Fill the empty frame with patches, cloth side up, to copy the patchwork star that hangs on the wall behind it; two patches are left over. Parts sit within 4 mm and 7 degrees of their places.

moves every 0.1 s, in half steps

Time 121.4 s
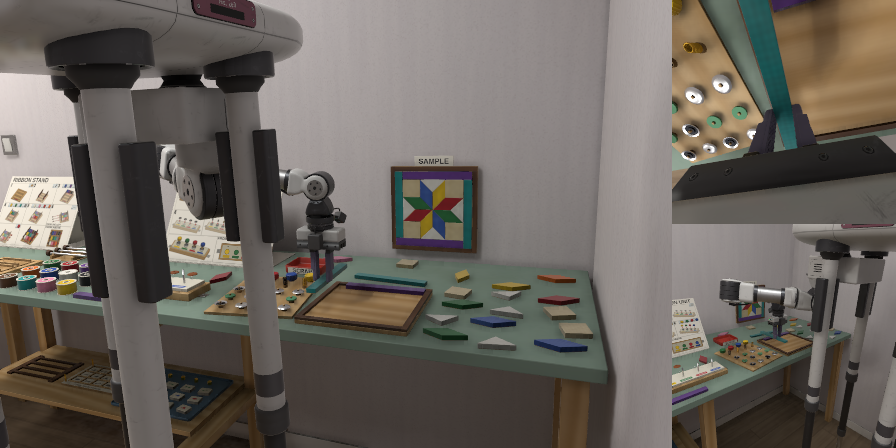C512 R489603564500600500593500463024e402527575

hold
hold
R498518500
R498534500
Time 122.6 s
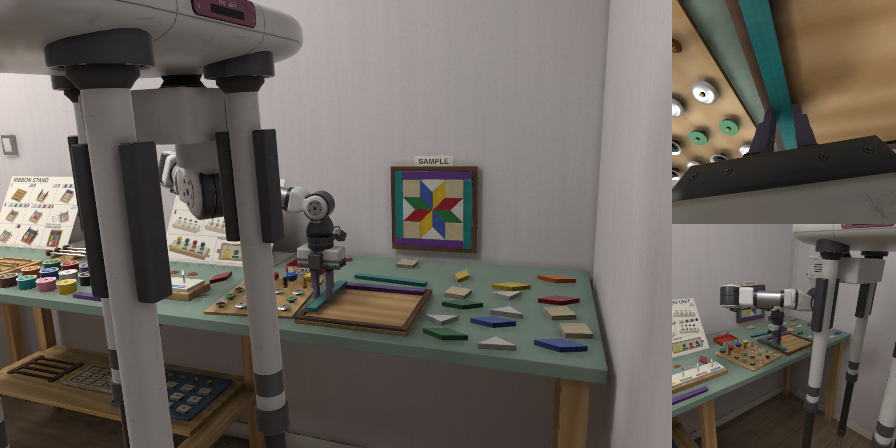C512 R489615564500600500593500463024e403533576

R498510506500500498506
hold
hold
R500500500
hold
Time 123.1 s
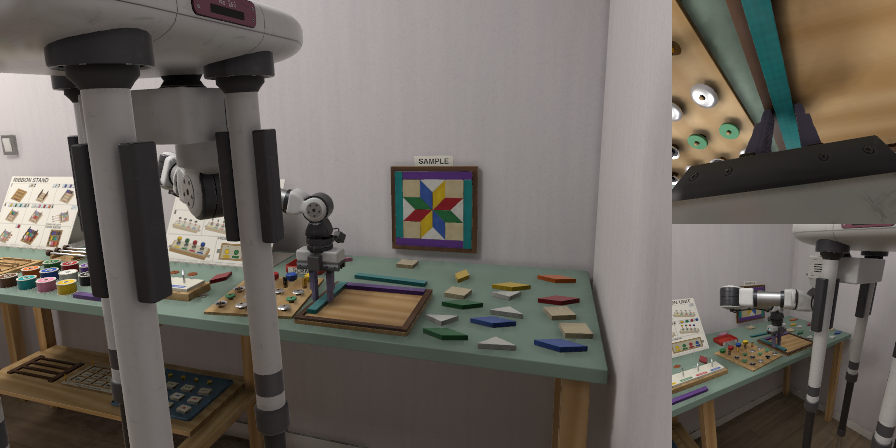C512 R488616565500600500593500463030e402534576

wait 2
R500486500500498502500
R498468500500494502506
R484446504500486500500e474478484
R462436507500476500500
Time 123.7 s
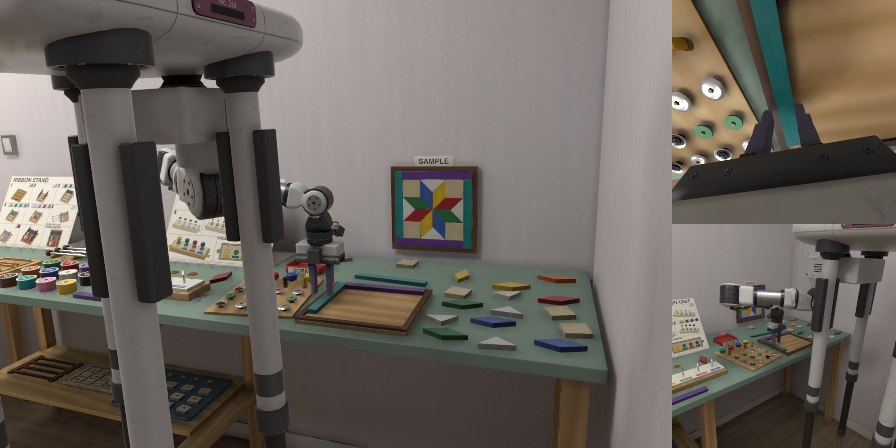C512 R488610565500600500595500468030e400531575

R430448513500468500500
R404472518500466500500
R390490520498466500500
R388496520498466500500
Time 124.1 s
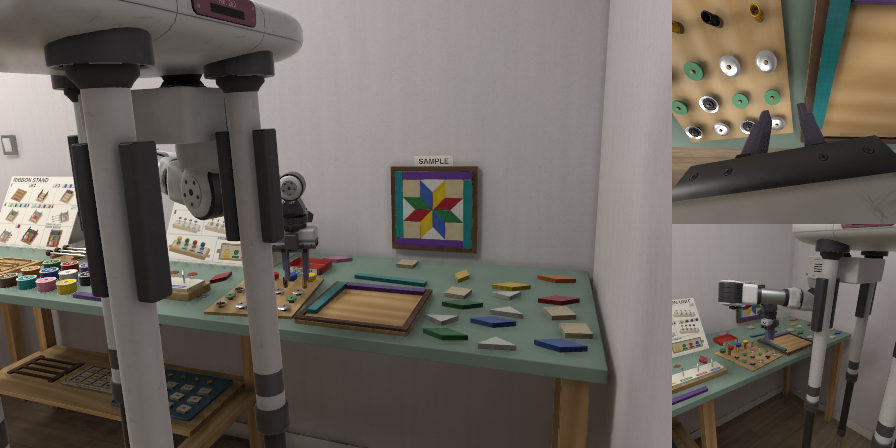C512 R470603568500600500600500490036e382526561

R388498520500466500500
R388500520500466500500
R388500520500466500500e436494391
R388500522500466502500e444496395
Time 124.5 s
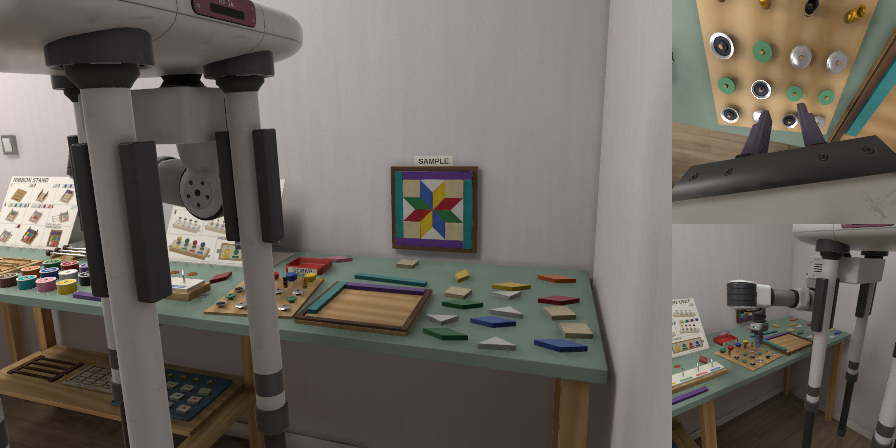C512 R447603572501600500599499514036e365523538

R388500522500466502500
R388502520500466502500
R388502520500464500500
R388500522500464500500
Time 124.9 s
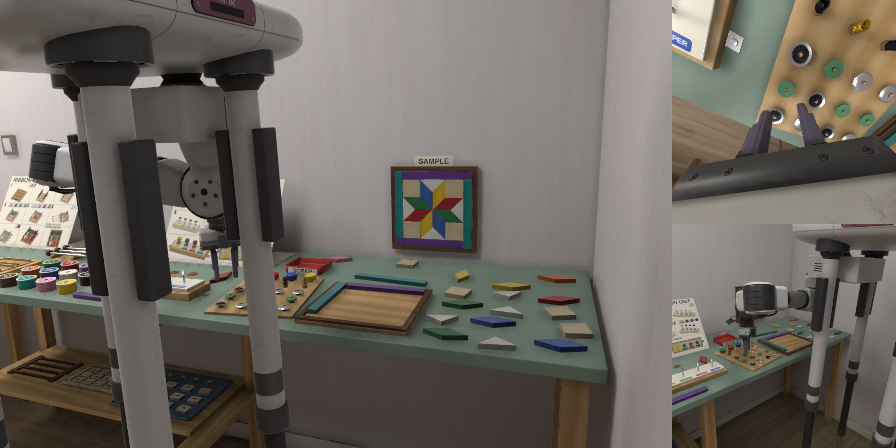C512 R423603576500600500592500538036e358522518

R388500522500466500500
R388502520500466502500
R388502520500466502500
R388500520500466502500e495508458
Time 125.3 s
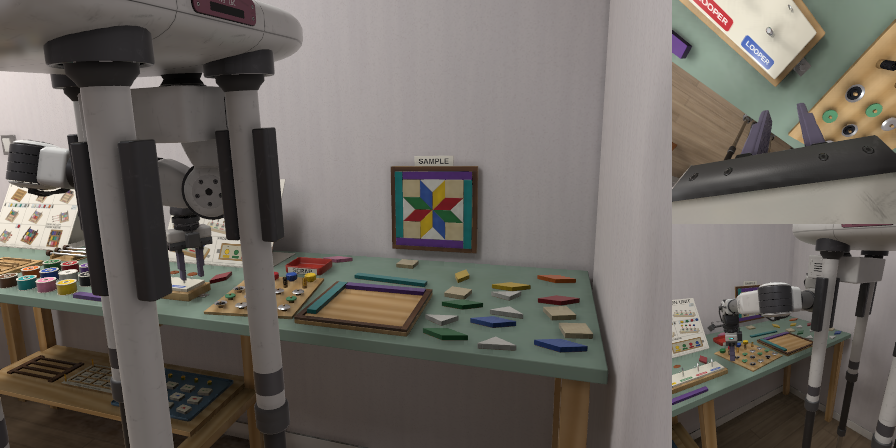C512 R400603580500600500580500560036e356521505

R388500522500466500500e495508462
R388500522500466500500e498508474
R386502520500466502500
R388502520500466502500
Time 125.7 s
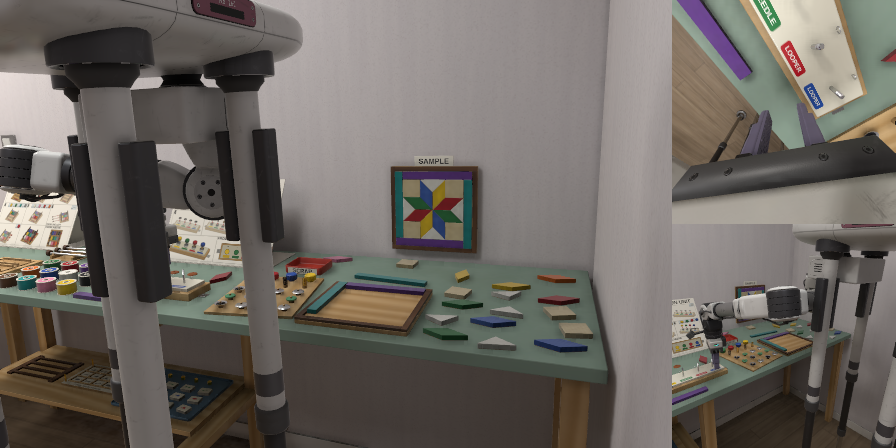C512 R377603584500600500563500577036e355523500

R388502520500466500500
R390502520500466500500
R398506520500472502500
R414510518500480502500
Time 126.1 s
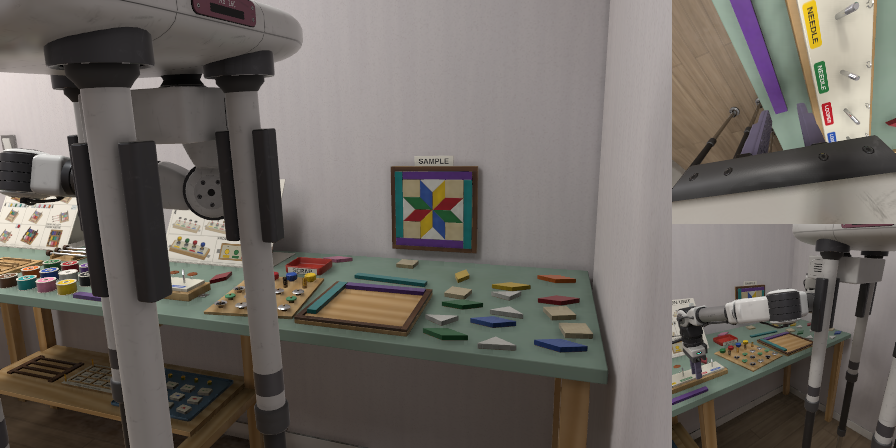C512 R355603588500600500544500590036e355525500

R438514511500488500500
R460516507
R480510504500500502500
R494504502
